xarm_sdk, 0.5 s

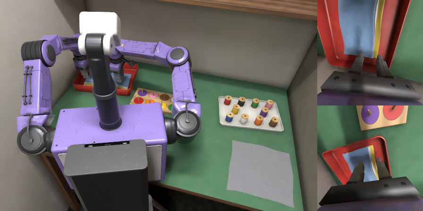R 574 -7 890, 15 -4 -99, -93 34 -15, 37. L 634 168 879, 15 -4 -99, -93 34 -15, 37. Base. Camera -455 -81 1699, 70 -9 -71, -12 -99 2
right.set_servo_cartesian([574.4, -7.4, 889.7, -171.4, 0.7, -109.9])
right.set_gripper_position(334)
left.set_servo_cartesian([634.0, 167.6, 879.3, -171.2, 0.5, -109.9])
left.set_gripper_position(335)
base.move(0.0, 0.0, 0.0)

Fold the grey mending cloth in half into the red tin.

right.set_servo_cartesian([536.5, 7.0, 910.8, -179.0, 0.1, -121.5])
right.set_gripper_position(388)
left.set_servo_cartesian([632.1, 165.4, 908.8, -178.9, 0.1, -121.4])
left.set_gripper_position(389)
base.move(0.1, 0.0, 0.0)
